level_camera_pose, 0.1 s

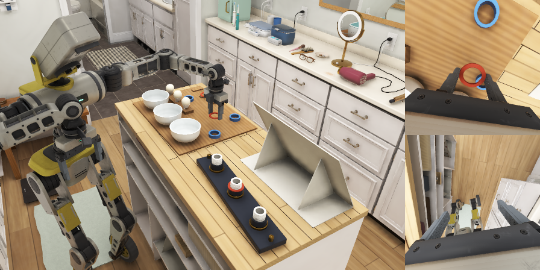R -370 670 842, 0 100 0, -61 0 -79, 110. L 60 798 1384, 1 100 0, 64 0 -77, 56. Base. Camera 881, 0 55 83, 100 0 0
R408668461500600500439500421110 L515699596501600500564500423056 B500500500

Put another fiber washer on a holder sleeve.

L515698583501600500564500423046
